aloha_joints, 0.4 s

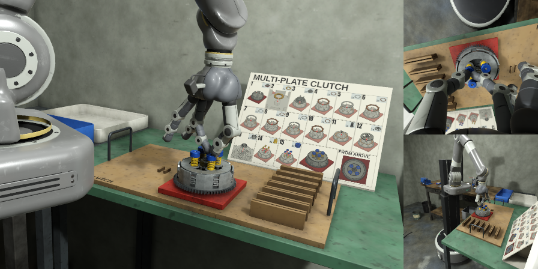R joints 5 15 8 125 -16 47 -106, 482 14 131, 0 0 -100, -16 99 0, 0, tips 0 -12 176, 30 108 169, 0 10 178, -30 103 173. Torso joints 782. Camera -69 -545 360, 66 71 -25, 74 -66 7
[0.093, 0.258, 0.140, 2.181, -0.271, 0.818, -1.858, 0.00, 0.000, -0.012, 0.176, 0.030, 0.108, 0.169, 0.000, 0.010, 0.178, -0.030, 0.103, 0.173, 0.782]

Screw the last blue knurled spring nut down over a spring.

[-0.035, 0.267, -0.001, 2.171, -0.215, 0.821, -1.061, 0.00, 0.000, -0.002, 0.172, 0.030, 0.095, 0.175, 0.000, -0.005, 0.171, -0.030, 0.108, 0.170, 0.781]
